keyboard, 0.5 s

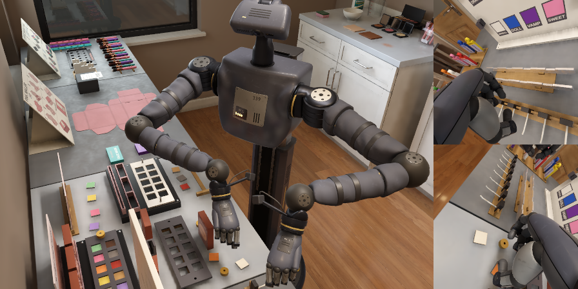R 50 932 842, -1 100 0, 27 0 -96, 24, tips 16 20 106, 17 73 107, 6 44 75, -10 40 66, -21 39 59. L 158 855 646, 0 100 0, 41 0 91, 10, tips 17 -29 106, 17 -65 108, 6 -44 74, -10 -40 66, -22 -39 59. Base. Camera 1019, 1 56 83, 100 -1 0

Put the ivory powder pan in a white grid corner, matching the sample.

R> d34 f65 s27 q17 L> x1
